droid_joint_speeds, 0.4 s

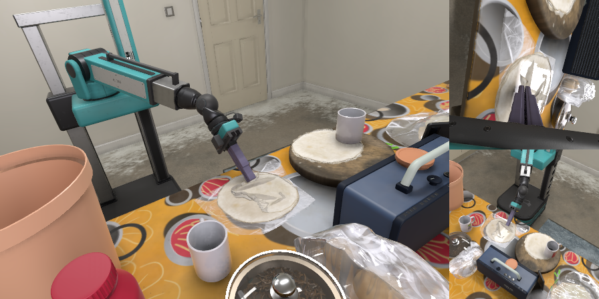R joints -28 79 82 -28 -36 -51, 769 298 773, 74 7 -67, 67 6 74, 2. Torso joints 552. Camera 1330 -21 1246, -79 35 -50, 47 87 -12

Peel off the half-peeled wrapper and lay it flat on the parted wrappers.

[-0.02, 0.02, -0.030, -0.04, -0.02, 0.05, 1.00, 0.000]
